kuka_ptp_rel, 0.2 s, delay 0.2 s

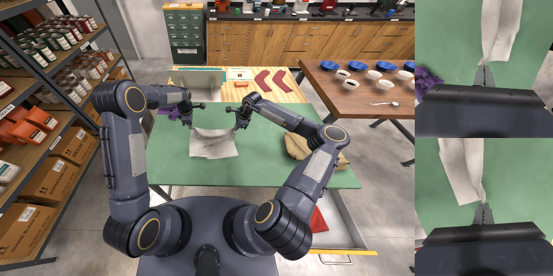R joints 36 69 71 86 101 -78 134, 559 -168 955, 9 15 -98, 100 -1 9, 2. L joints -15 51 -6 78 -13 55 -71, 560 96 970, 0 -8 -100, -100 0 0, 2. Torso joints 588. Base. Head 0 55. Camera 46 -1 1591, 57 0 -82, 0 -100 0

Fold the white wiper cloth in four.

R: PTP_REL {A1 -1.24, A2 1.71, A3 -1.11, A4 -3.38, A5 -0.62, A6 0.61, A7 -1.84}
R: GRIP(0.0)
L: PTP_REL {A1 0.97, A2 2.80, A3 0.18, A4 -3.51, A5 0.06, A6 0.52, A7 -0.78}
L: GRIP(0.0)
